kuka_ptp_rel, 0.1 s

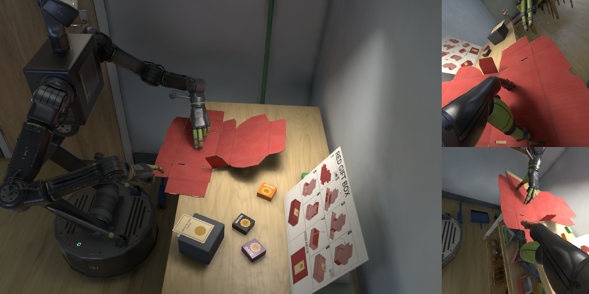R joints -23 60 15 127 82 -64 -32, 324 -292 819, 3 5 -100, 60 80 5, 39, tips 26 84 88, 25 136 106, 4 139 114, -10 38 59, -22 37 55. L joints 44 19 -44 85 65 -75 -37, 495 19 795, 1 -2 -100, -21 98 -2, 96, tips 15 9 122, 23 -106 124, 6 -106 125, -10 -40 66, -22 -39 60. Torso joints 369. Base. Camera 640 -1244 1888, -2 74 -67, 100 5 2

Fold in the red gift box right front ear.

R: PTP_REL {A1 -5.70, A2 -5.85, A3 2.68, A4 0.15, A5 2.57, A6 2.10, A7 -8.56}
R: GRIP(38.3)
L: GRIP(86.0)
